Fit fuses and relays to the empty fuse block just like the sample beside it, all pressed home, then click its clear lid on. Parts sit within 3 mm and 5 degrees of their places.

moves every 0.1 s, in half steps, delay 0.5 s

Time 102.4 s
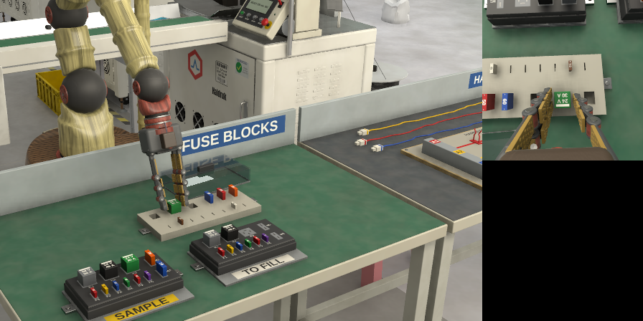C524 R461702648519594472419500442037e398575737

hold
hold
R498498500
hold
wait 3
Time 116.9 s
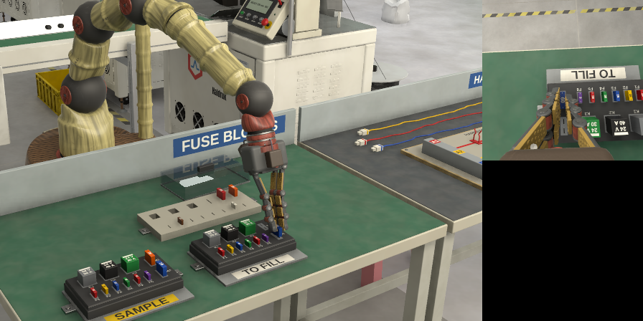C524 R522698613519594471418499443007e439594702

R498496502
hold
R498494502
hold
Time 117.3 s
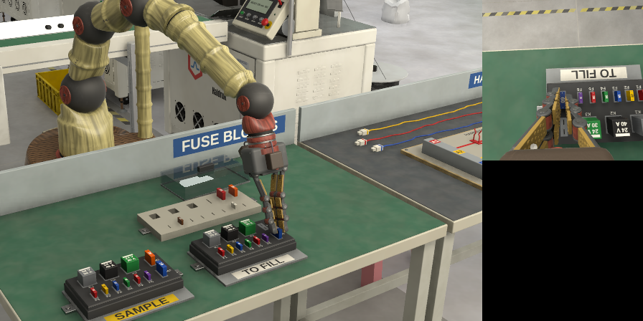C524 R522699613519594471418499443007e439595701

hold
R498494502500500500512
hold
hold
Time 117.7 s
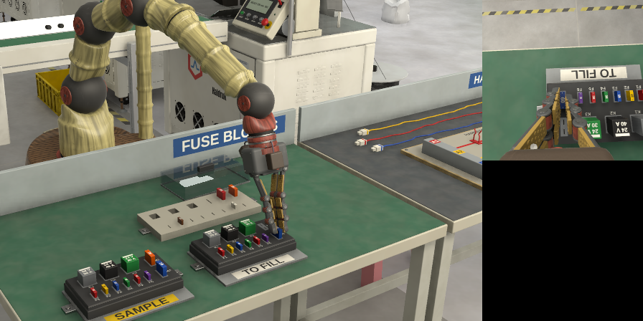C524 R522699613519594472418499443007e439594702

hold
hold
hold
hold
hold
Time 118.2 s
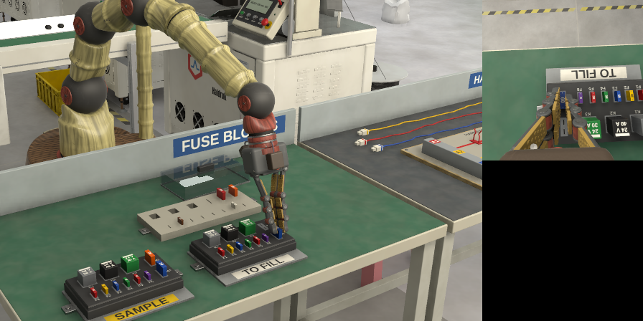C524 R522699613518594472418499443007e439593702

R498486500
R498464500
R491448513500500498503
R481450536
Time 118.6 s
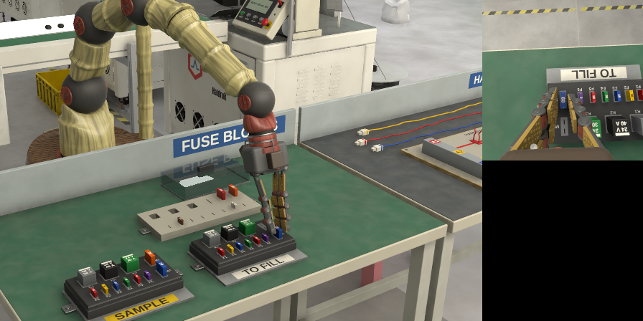C524 R522698614518594472418499443019e439593702

R468466564
R461480585
R455490599
R453496602
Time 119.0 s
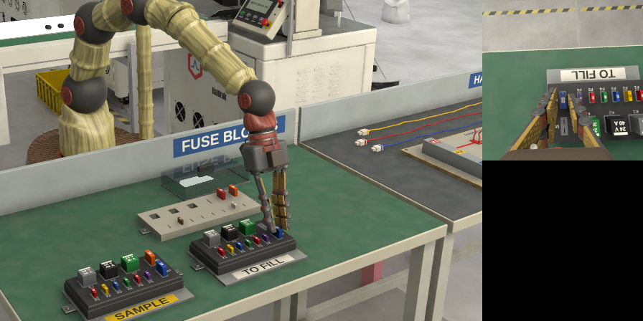C524 R523695613519594472418499443019e437591704

R451496602
R451500602
R451502602
R453504602
